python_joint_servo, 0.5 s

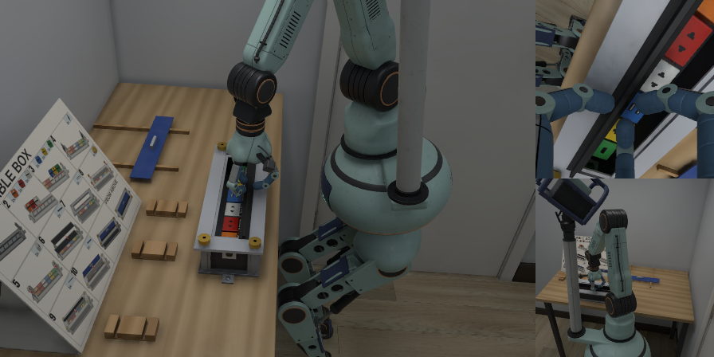R joints -41 7 132 -11 33 50, 241 224 890, 0 1 -100, 100 -1 0, 22, tips 0 -19 133, 17 10 132, -16 10 133. Torso joints 215. Base. Camera 204 1172 1620, -1 -80 -59, -100 -3 6
arm.servo_j([-0.707, 0.126, 2.300, -0.196, 0.582, 0.870])
arm.gripper.move(0.022)
arm.move_thumb(0.000, -0.019, 0.133)
arm.move_index(0.017, 0.010, 0.132)
arm.move_middle(-0.016, 0.010, 0.133)
torso.move(0.215)
base.move(0.000, 0.000, 0.000)

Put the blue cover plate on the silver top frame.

arm.servo_j([-0.711, 0.102, 2.292, -0.188, 0.614, 0.871])
arm.gripper.move(0.026)
arm.move_thumb(0.000, -0.023, 0.136)
arm.move_index(0.020, 0.012, 0.136)
arm.move_middle(-0.020, 0.011, 0.136)
